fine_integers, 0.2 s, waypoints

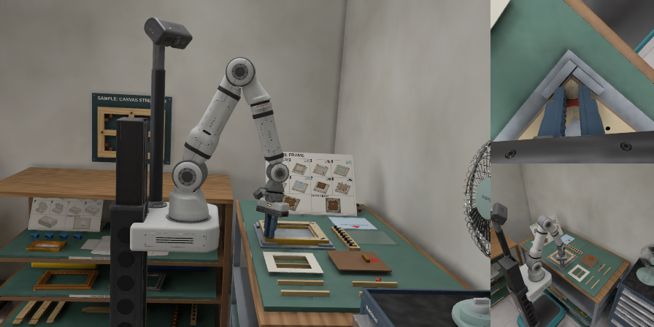R 350 -61 59, -8 -8 -99, -71 71 0, 12. Base. Camera 115 -1639 567, 8 98 -16, 100 -8 5
34958,-6081,5883,11589,-28046,646,1231,0,0,0

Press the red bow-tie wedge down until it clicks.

34954,-6079,4571,11576,-28019,633,1230,-17,1,2
